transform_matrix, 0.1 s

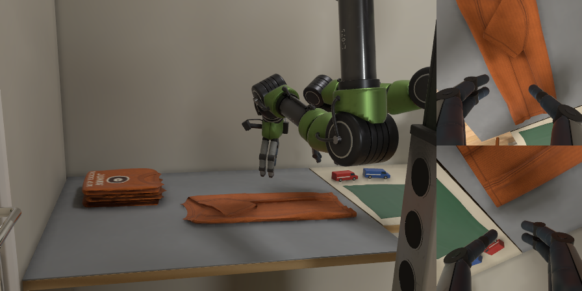R 571 93 925, 31 5 -95, 24 96 13, 39, tips 0 -28 145, 12 28 146, -12 28 147. L 397 301 947, 7 1 -100, 95 -31 6, 66, tips 0 42 146, 12 -41 147, -12 -41 146. Base. Camera -813 463 1307, 97 -1 -24, -1 -100 2
right matrix: -0.921 0.241 0.307 0.571 0.270 0.962 0.053 0.093 -0.282 0.131 -0.950 0.925; gripper: 0.039; thumb: 0.000 -0.028 0.145; index: 0.012 0.028 0.146; middle: -0.012 0.028 0.147
left matrix: 0.309 0.949 0.067 0.397 0.950 -0.311 0.013 0.301 0.033 0.060 -0.998 0.947; gripper: 0.066; thumb: 0.000 0.042 0.146; index: 0.012 -0.041 0.147; middle: -0.012 -0.041 0.146
base: 0.000 0.000 0.000

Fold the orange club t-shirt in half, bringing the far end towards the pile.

right matrix: -0.841 0.414 0.349 0.577 0.460 0.886 0.057 0.092 -0.286 0.209 -0.935 0.919; gripper: 0.034; thumb: 0.000 -0.024 0.144; index: 0.012 0.025 0.145; middle: -0.012 0.025 0.146
left matrix: 0.358 0.931 0.075 0.396 0.933 -0.360 0.006 0.288 0.032 0.068 -0.997 0.943; gripper: 0.067; middle: -0.012 -0.042 0.147
